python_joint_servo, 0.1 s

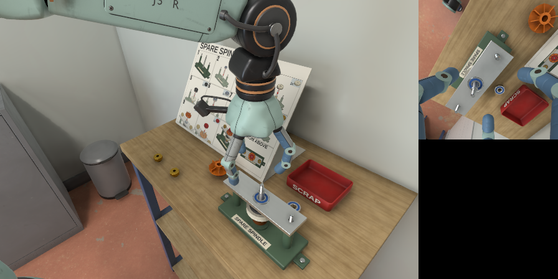R joints 21 12 87 5 72 -28, 448 -166 161, -1 2 -100, 100 10 -1, 85, tips 0 -51 147, 44 25 146, -44 25 146. Torso joints 173. Base. Camera 183 -404 486, 47 65 -59, 77 -63 -9
arm.servo_j([0.375, 0.214, 1.513, 0.085, 1.253, -0.494])
arm.gripper.move(0.085)
arm.move_thumb(0.000, -0.051, 0.147)
arm.move_index(0.044, 0.025, 0.146)
arm.move_middle(-0.044, 0.025, 0.146)
torso.move(0.173)
base.move(0.000, 0.000, 0.000)

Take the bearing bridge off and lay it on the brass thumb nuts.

arm.servo_j([0.420, 0.260, 1.473, 0.085, 1.243, -0.446])
arm.gripper.move(0.086)
arm.move_index(0.045, 0.025, 0.147)
